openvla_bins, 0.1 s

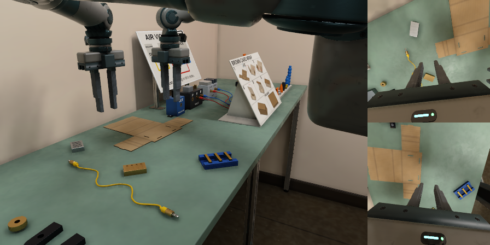R -43 -89 935, 2 94 34, 79 19 -58, 36. L -238 -51 834, 1 94 33, 68 -25 69, 36. Base. Camera 392, -2 -94 -33

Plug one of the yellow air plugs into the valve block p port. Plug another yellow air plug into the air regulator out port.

128 128 128 128 128 128 73 128 128 128 128 128 128 73 127 140 126
